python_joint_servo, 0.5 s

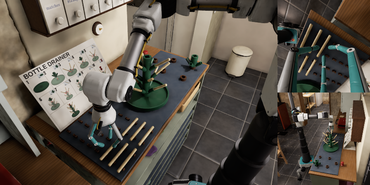R joints 91 6 -119 89 92 -61 103, 549 83 72, 0 1 -100, 93 -36 -1, 38, tips 0 -25 199, 22 13 199, -23 13 199. Torso joints 535. Camera 333 480 723, 17 -73 -66, -97 -23 0
arm.servo_j([1.590, 0.105, -2.080, 1.553, 1.604, -1.058, 1.804])
arm.gripper.move(0.038)
arm.move_thumb(0.000, -0.025, 0.199)
arm.move_index(0.022, 0.013, 0.199)
arm.move_middle(-0.023, 0.013, 0.199)
torso.move(0.535)

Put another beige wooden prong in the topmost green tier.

arm.servo_j([1.568, 0.084, -2.092, 1.525, 1.588, -1.054, 1.805])
arm.move_index(0.022, 0.014, 0.199)
arm.move_middle(-0.022, 0.013, 0.199)
